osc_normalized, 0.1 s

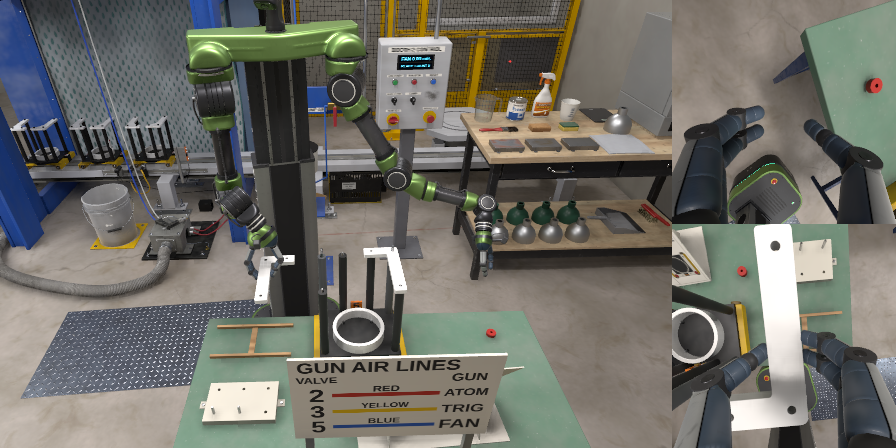R 487 -141 305, 34 -7 -94, -20 -98 1, 29, tips 0 -23 144, 12 24 146, -12 24 146. L 425 673 106, 32 9 -94, 77 -61 20, 43, tips 0 31 145, 12 -30 146, -12 -30 146. Base. Camera 1596 -158 1221, -81 18 -56, 23 97 -2

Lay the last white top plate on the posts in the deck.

[0.022, 0.110, 0.092, 0.000, 0.000, 0.000, 0.77, 0.000, 0.000, 0.000, 0.000, 0.000, 0.000, 0.000, 0.000, 0.000, 0.000, 0.000, 0.000, 0.000, 0.000, 0.000, 0.31, 0.000, 0.000, 0.000, 0.000, 0.000, 0.000, 0.000, 0.000, 0.000, 0.000, 0.000, 0.000]
